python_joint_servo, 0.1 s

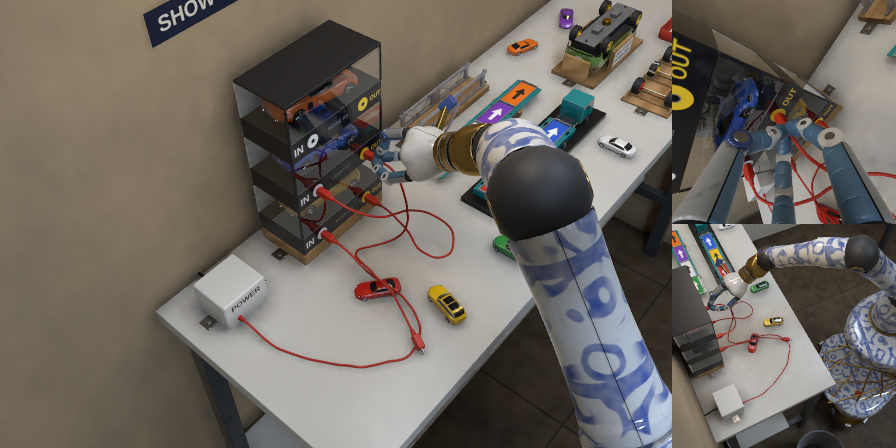R joints -4 37 -35 101 107 46 65, 701 -132 165, 82 20 -53, -52 -12 -85, 0, tips 0 -2 144, 8 5 146, -8 4 145. Torso joints 466. Base. Camera -7 395 955, 58 -35 -73, -57 -82 -6
arm.servo_j([-0.061, 0.648, -0.618, 1.755, 1.862, 0.811, 1.132])
arm.gripper.move(0.000)
arm.move_thumb(0.000, -0.002, 0.144)
arm.move_index(0.008, 0.005, 0.146)
arm.move_middle(-0.008, 0.004, 0.145)
torso.move(0.466)
base.move(0.000, 0.000, 0.000)

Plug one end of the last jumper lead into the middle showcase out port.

arm.servo_j([-0.061, 0.663, -0.612, 1.727, 1.863, 0.803, 1.147])
arm.move_thumb(0.000, 0.000, 0.143)
arm.move_index(-0.003, -0.001, 0.140)
arm.move_middle(0.002, -0.001, 0.141)
